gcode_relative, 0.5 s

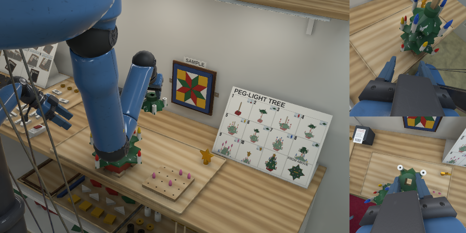R 561 -147 310, 55 12 -83, 21 -98 0, 42. L 407 141 198, 36 -62 -70, -86 -50 0, 62. Base. Camera -604 -678 989, 80 30 -52, 37 -93 4

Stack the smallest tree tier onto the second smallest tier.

T1 G91 G1 X-64.7 Y70.6 Z60.0 A0.0 B0.0 C0.0 S32.1
